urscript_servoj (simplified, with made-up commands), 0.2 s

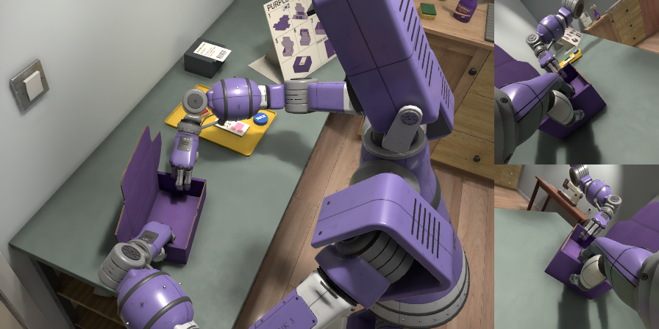R joints 67 31 -54 71 102 -73 -79, 491 -71 45, 0 22 -97, -17 96 22, 4, tips 17 40 122, 23 59 124, 6 59 124, -10 44 55. L joints 54 44 -43 88 99 -68 -70, 453 140 43, 3 -21 -98, -3 98 -21, 3, tips 18 -39 123, 24 -58 125, 7 -56 123, -10 -44 55. Torso joints 486. Base. Camera 154 612 994, 16 -64 -75, -94 -33 8
right: servoj([1.1736, 0.5369, -0.9384, 1.2388, 1.7766, -1.2752, -1.3856])
right: rq_move(245)
right: set_thumb([0.017, 0.040, 0.122])
right: set_index([0.023, 0.059, 0.124])
right: set_middle([0.006, 0.059, 0.124])
right: set_ring([-0.010, 0.044, 0.055])
left: servoj([0.9378, 0.7758, -0.7535, 1.5369, 1.7282, -1.1808, -1.2202])
left: rq_move(246)
left: set_thumb([0.018, -0.039, 0.123])
left: set_index([0.024, -0.058, 0.125])
left: set_middle([0.007, -0.056, 0.123])
left: set_ring([-0.010, -0.044, 0.055])
set_torso([0.486])
set_base([0.000, 0.000, 0.0000])

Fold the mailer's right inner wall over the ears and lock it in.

right: servoj([1.1884, 0.5300, -0.9580, 1.2326, 1.7733, -1.2887, -1.3542])
right: rq_move(255)
right: set_thumb([0.018, 0.059, 0.114])
right: set_index([0.022, 0.049, 0.121])
right: set_middle([0.006, 0.050, 0.120])
right: set_ring([-0.010, 0.043, 0.056])
left: servoj([0.9236, 0.7947, -0.7479, 1.5760, 1.7150, -1.1520, -1.1468])
left: rq_move(255)
left: set_thumb([0.018, -0.060, 0.114])
left: set_index([0.021, -0.046, 0.121])
left: set_middle([0.006, -0.049, 0.120])
left: set_ring([-0.010, -0.043, 0.056])
set_torso([0.485])
set_base([0.000, 0.000, -0.0001])
